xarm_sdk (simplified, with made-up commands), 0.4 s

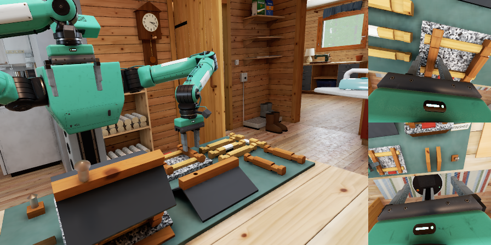R 485 -126 1102, 0 0 -100, 0 -100 0, 110. L 542 233 830, 1 0 -100, -8 -100 0, 46. Camera 1182 -295 1151, -76 60 -26, 63 77 -8
right.set_servo_cartesian([485.3, -125.8, 1101.7, 180.0, 0.1, 0.0])
right.set_gripper_position(850)
left.set_servo_cartesian([542.2, 232.7, 830.2, 180.0, -0.3, -4.7])
left.set_gripper_position(356)

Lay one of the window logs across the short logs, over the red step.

right.set_servo_cartesian([485.0, -125.4, 1101.9, 180.0, 0.0, 0.0])
left.set_servo_cartesian([553.6, 311.1, 864.9, 180.1, -0.3, -4.7])
